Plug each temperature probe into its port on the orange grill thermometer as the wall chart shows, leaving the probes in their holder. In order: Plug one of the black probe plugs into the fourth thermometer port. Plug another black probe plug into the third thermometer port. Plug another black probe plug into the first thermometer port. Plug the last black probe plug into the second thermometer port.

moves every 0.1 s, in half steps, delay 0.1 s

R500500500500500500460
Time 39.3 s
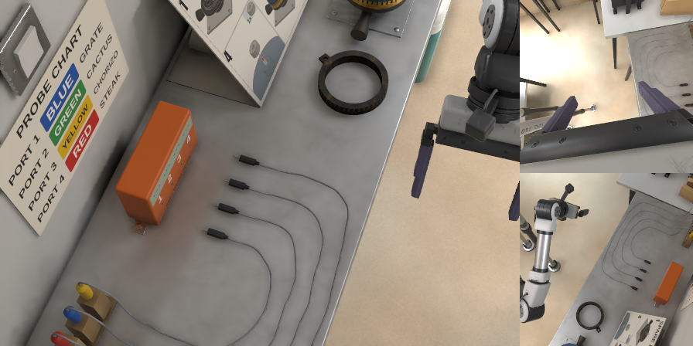C563 R556719345483582445404498526110e577719454

R490504506499506502500
R475510516497516503500
R462516527497524503500
R453522535499526504500
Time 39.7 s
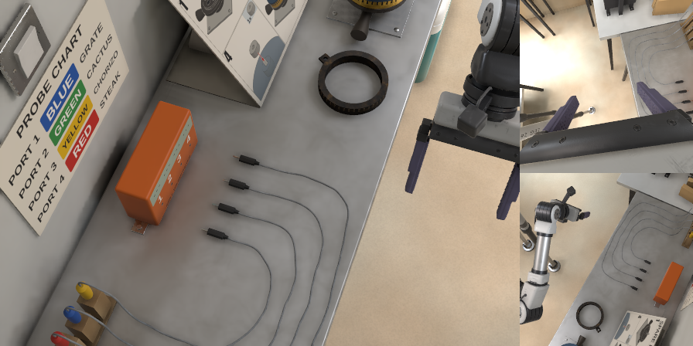C563 R552720348478581445406497534098e579719455

R448526540498528506500
R445528541496530507500
R445530541496532507500
R443532541497532505500e527522516
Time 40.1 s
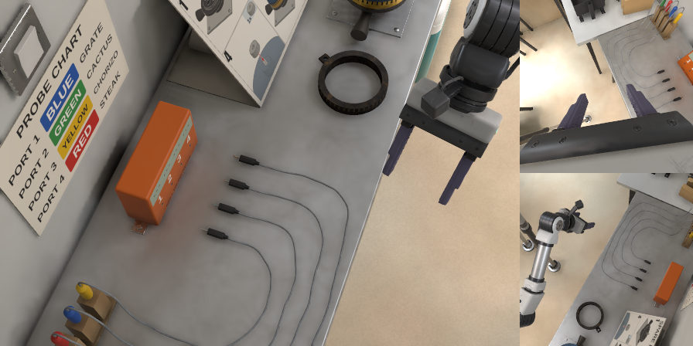C563 R541726356463578450416495553070e586723460

R443534541498532506500e522524512
R445534543498534508500
R447534544496534507500
R447536542496534507500
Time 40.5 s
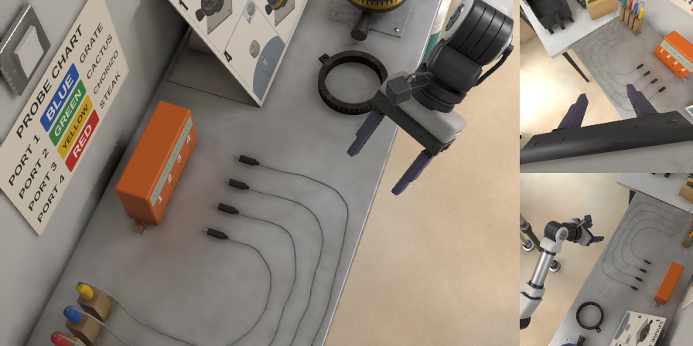C563 R529733365448575459432493573070e592728463

R448538540498536508500
R450538540498536508500
R450538540496536507500
R450538540496536507500
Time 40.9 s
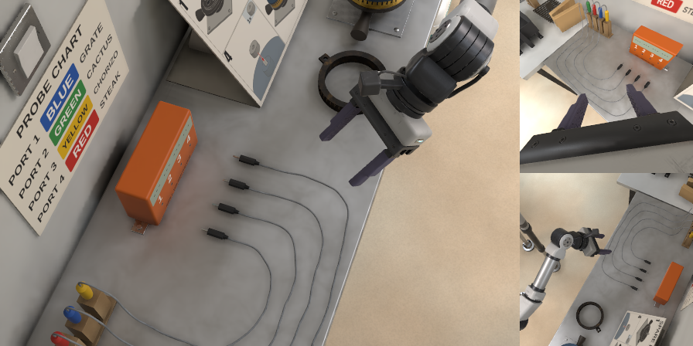C563 R517742374436571472453492588070e595733465

R452540541497536505500
R454542541497536505500
R454544539498534508500
R454544539498534508500
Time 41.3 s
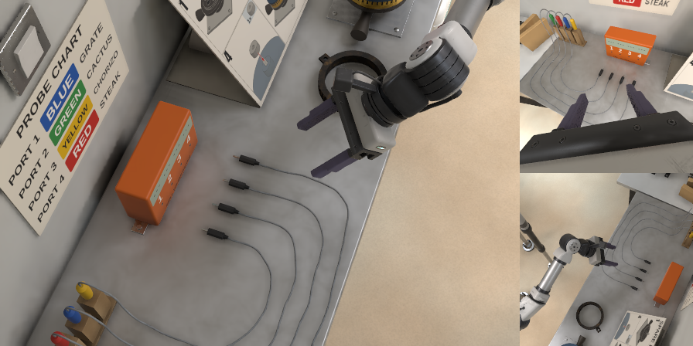C563 R507751383427568489479494597070e595738464

R454544539498534508500
R456544540498534506500
R459544537497532505500
R462542535496530507500
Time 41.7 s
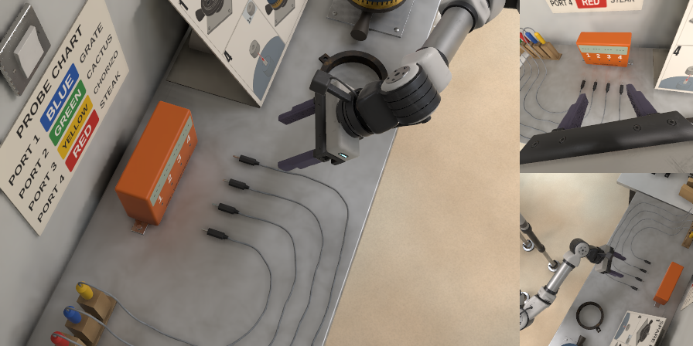C563 R497760392424564506504495600070e593745461

R466540532498530506500
R470534527498528506500
R475530524497528505500
R480526521497526505500
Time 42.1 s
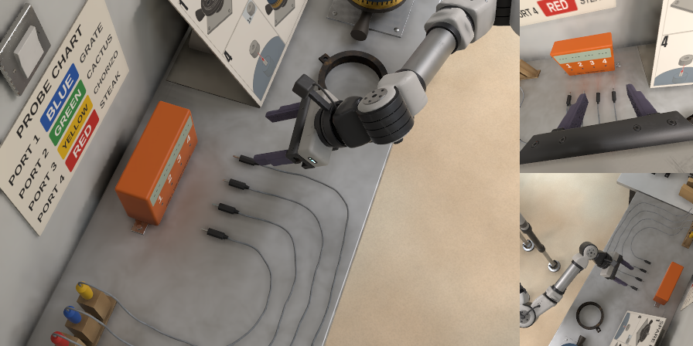C563 R489768399424561521526498597070e589751457

R488518513499518504500
R495506505
hold
hold
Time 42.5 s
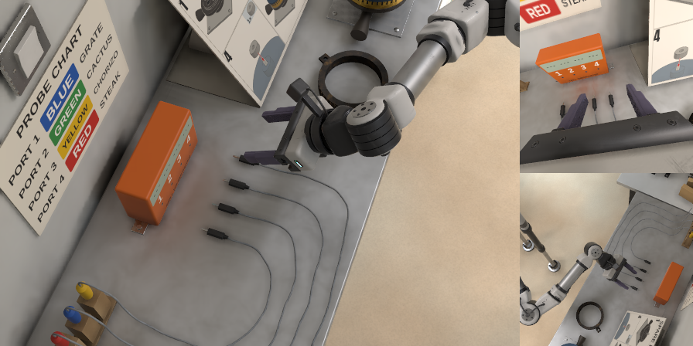C563 R487772401425560529536500593070e587754454

R498502499500500500460
R490512491500500500460e488488497
R478524482502498501460e477476494
R467538470501498502460e467476485
R460550464499498502468e461478477
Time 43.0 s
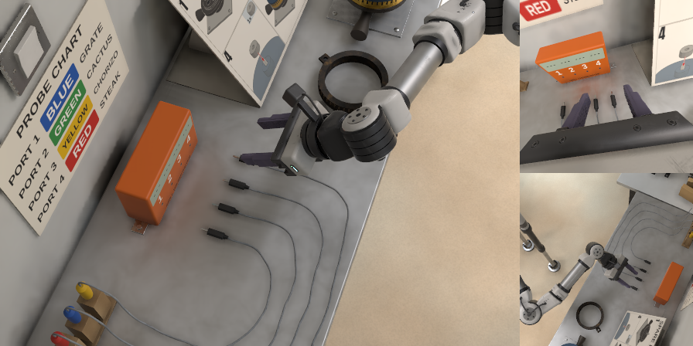C563 R485774399425560529536500593053e584751453

R463558467499498502500e464482478
R473562476501498502500e470482482
R485556488e484492490
R495548497e491494494
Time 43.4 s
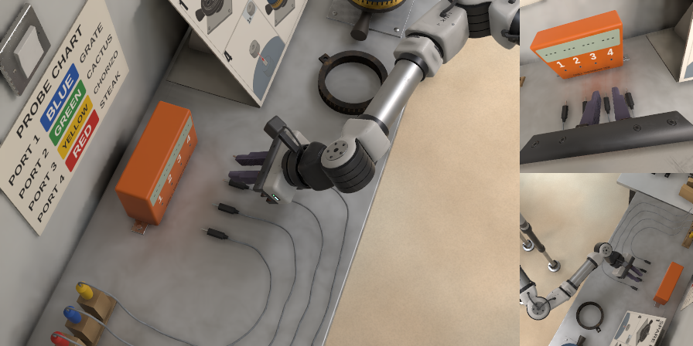C563 R477786392424558528534500594021e577747448

R501536498e494490498
R500522500e496488501
R500510500e498492501
R500504500
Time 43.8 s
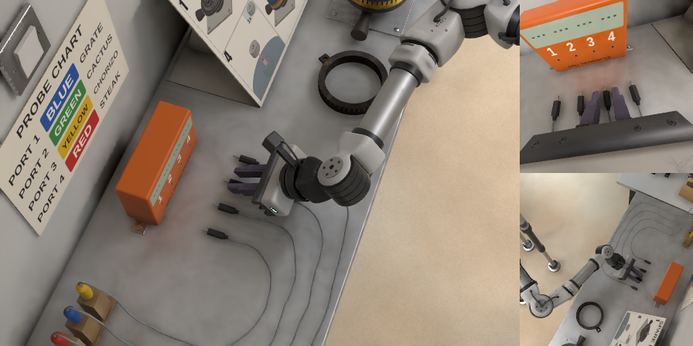C563 R476794392423558528534500594021e575745447

hold
R500500500500500500479
hold
hold
hold
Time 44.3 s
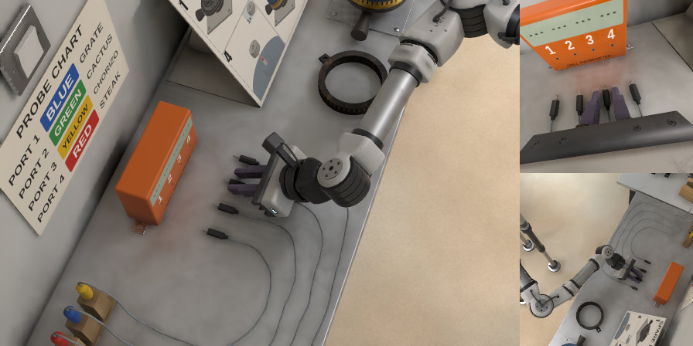C563 R476795392424558528534500594019e575745447

hold
hold
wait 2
R500478500
R495456505
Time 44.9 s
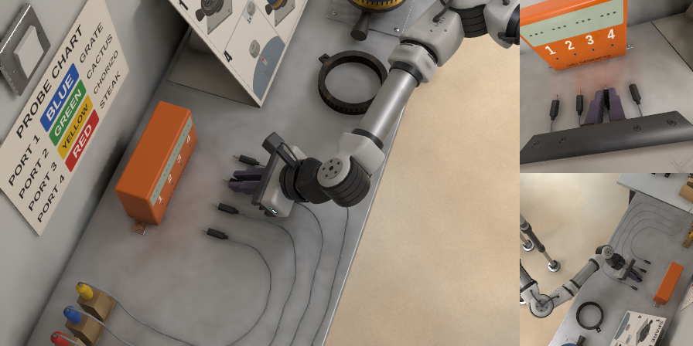C563 R476795392424558528534500594012e575745447

R482446522
R469452539498500499500
R460474547
R459500545e504488507
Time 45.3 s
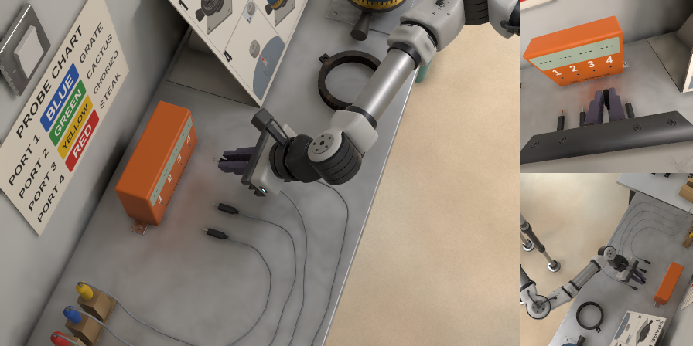C563 R472784398424558528534500594012e575740450

R466516532
R476520518
R488514507
hold
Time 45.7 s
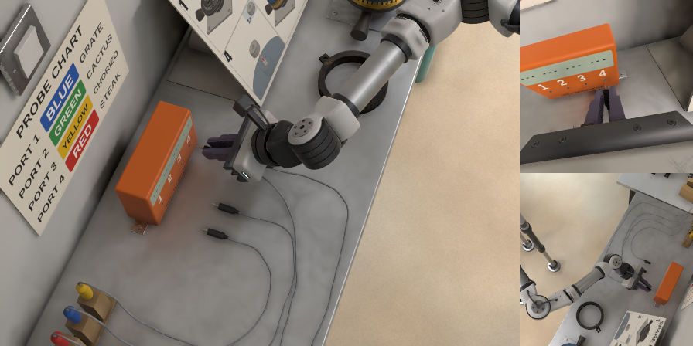C563 R465787404424558528534500594012e575739450

hold
hold
R493500502
R486500507
R484500506
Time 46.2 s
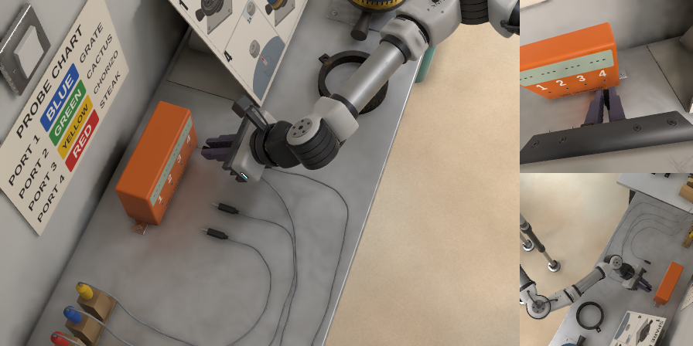C563 R464787404424558528534500594012e575740449

R484500506
R484500506
R484500506
R481500507
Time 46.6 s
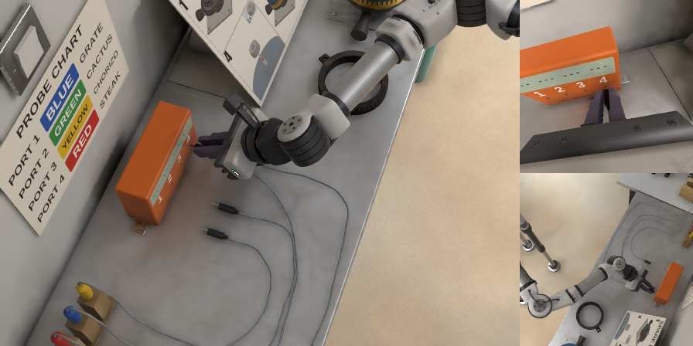C563 R461788405424559527534500594012e574740448

R481500507
R481500507
R483500508
hold
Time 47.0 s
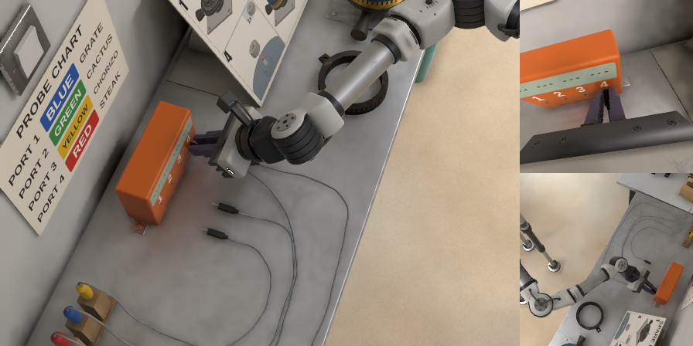C563 R459788406424559527534500594012e573739447

hold
R497498503
R504498501
R504498499
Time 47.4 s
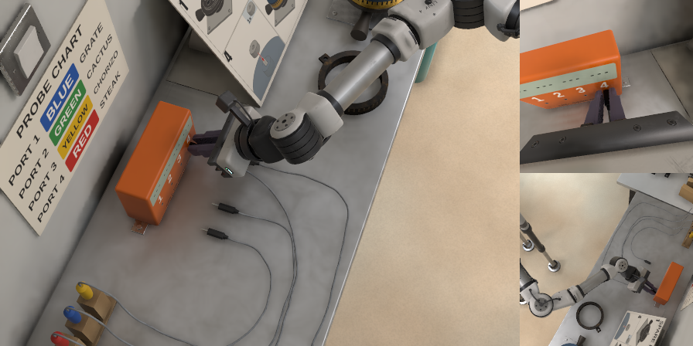C563 R459788406424559527534500594012e573739447

hold
hold
R504498499500500500514
hold
hold
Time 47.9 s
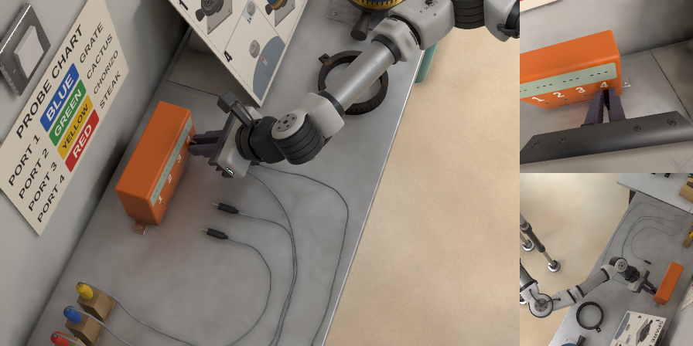C563 R459788406423558527534501594012e573740448

hold
hold
hold
R505494497
R515480492
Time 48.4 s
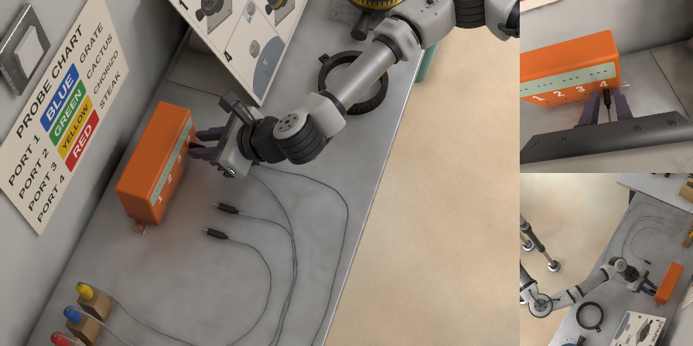C563 R460787406423558527534501594026e573740448

R521474477
R520478456e489486493
R520488435e477490479
R521496421502500501500
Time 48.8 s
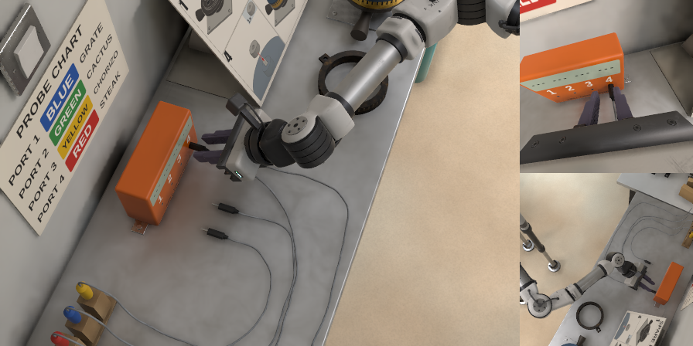C563 R463783401423558527534501594026e573738448

R521500415
R521502415
R519504420e466492458
R516504432e465474460
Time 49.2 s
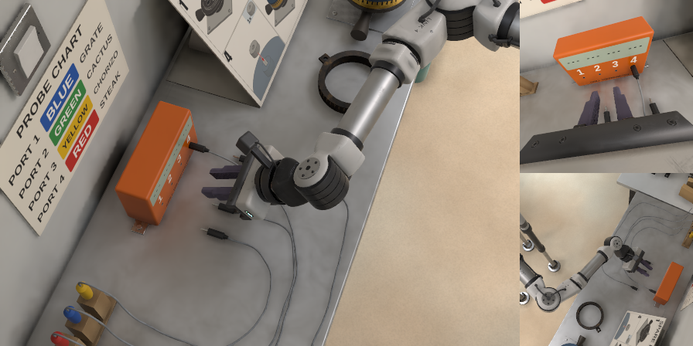C563 R468783383423558528534500594026e566739440

R513502445501498502500e472478466
R511504458e480486474
R508502471e485488479
Re492492490
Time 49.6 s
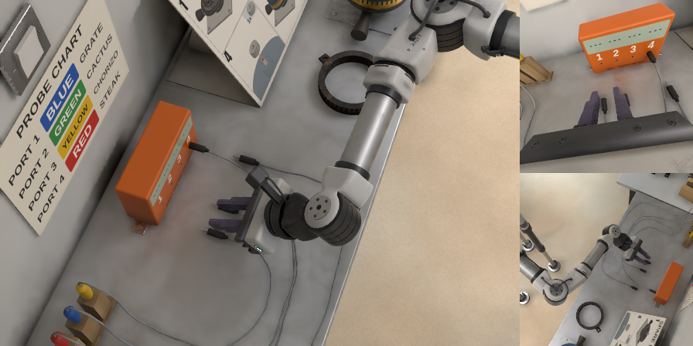C563 R471783370422557527533500594026e560735433

hold
hold
hold
R492516500500500500495
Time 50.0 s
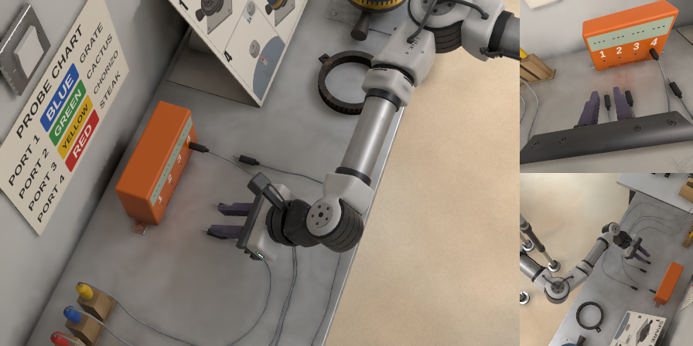C563 R471784369423557527533500594026e559734432

R486534498498502499500
R486546498e490504483
R490544499e488490482
R494532500e491492487
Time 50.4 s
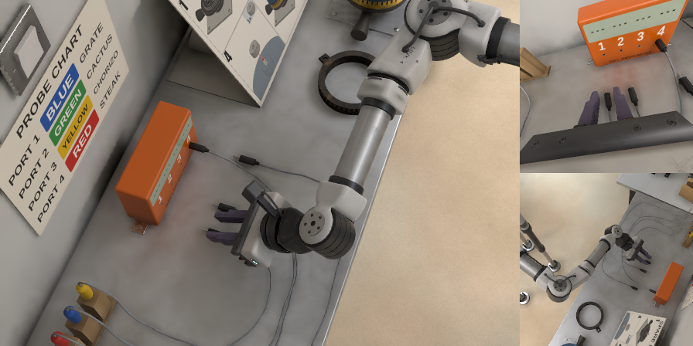C563 R468792369423557528534500594021e557735429

R498524499
R500514500
hold
hold
